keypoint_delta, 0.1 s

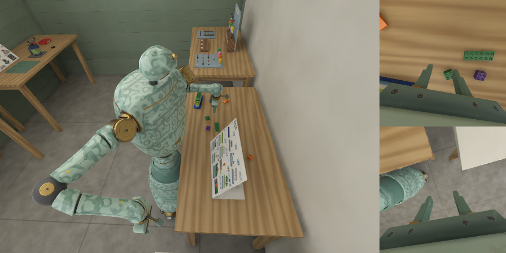R -223 909 212, 0 100 -1, -9 -1 -100, 50. L 173 992 1073, 2 100 5, -24 5 -97, 49. Base. Camera 1087, -2 74 67, 100 3 0

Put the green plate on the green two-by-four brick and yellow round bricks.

R500500500 L506508461481499505520502488 B500500500
